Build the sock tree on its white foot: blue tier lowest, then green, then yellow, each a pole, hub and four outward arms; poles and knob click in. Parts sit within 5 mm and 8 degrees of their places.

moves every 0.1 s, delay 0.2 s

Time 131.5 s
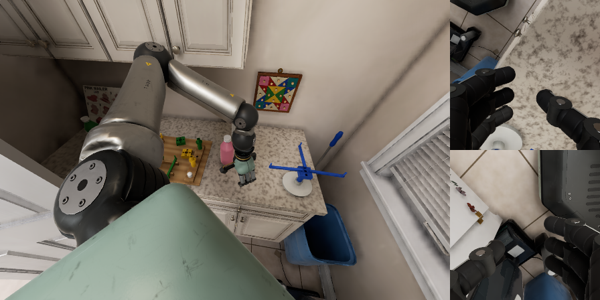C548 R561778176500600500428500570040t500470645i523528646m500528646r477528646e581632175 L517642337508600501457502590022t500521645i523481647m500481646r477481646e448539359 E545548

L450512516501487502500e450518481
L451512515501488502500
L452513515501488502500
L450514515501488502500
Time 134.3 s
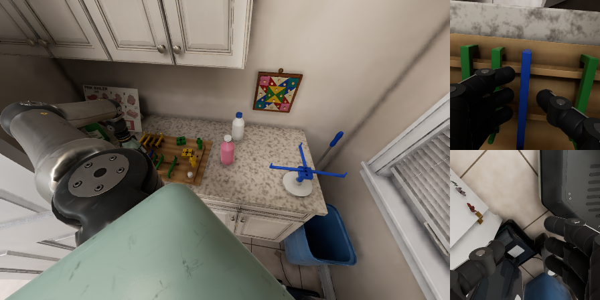C548 R562778176500600500428500570040t500470645i523528646m500528646r477528646e582632175 L383665377506599490401508515022t500521645i523481647m500481646r477481646e389557320 E545548

hold
L501499499e500504498
L502499499
hold
L501498498
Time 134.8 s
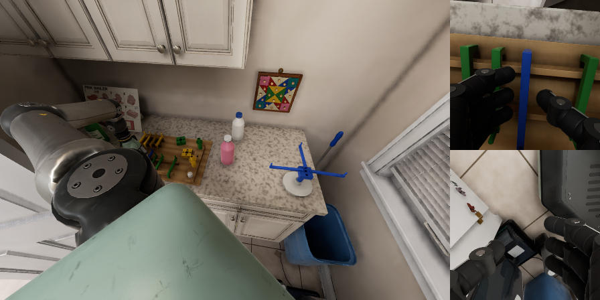C548 R561778176500600500428500570040t500470645i523528646m500528646r477528646e582632175 L383665377506599490401507515022t500521645i523481647m500481646r477481646e389557320 E545548

hold
hold
L500503499
L500507499
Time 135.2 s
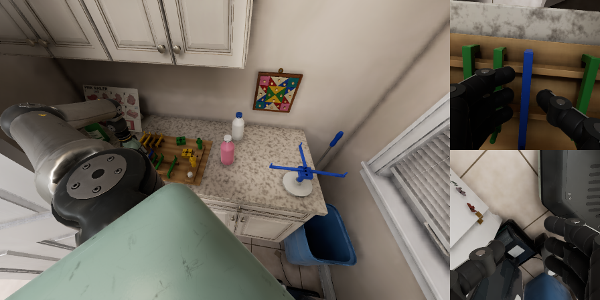C548 R562778176500600500428500570040t500470645i523528646m500528646r477528646e582632175 L383664377506599490401507515022t500521645i523481647m500481646r477481646e388558319 E545548

L501512499501499501500
L502516499
L502518499
L500516500
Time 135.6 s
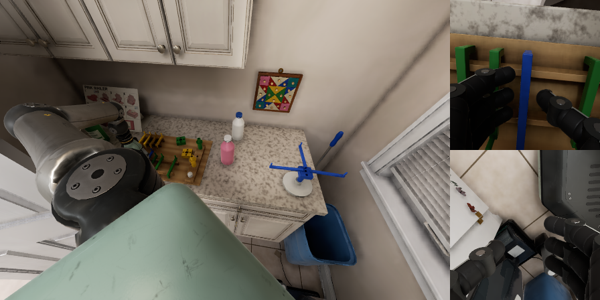C548 R562778176500600500428500570040t500470645i523528646m500528646r477528646e582632175 L383669377505599490401506514022t500521645i523481647m500481646r477481646e389558320 E545548

L500512499
L500508499
hold
hold
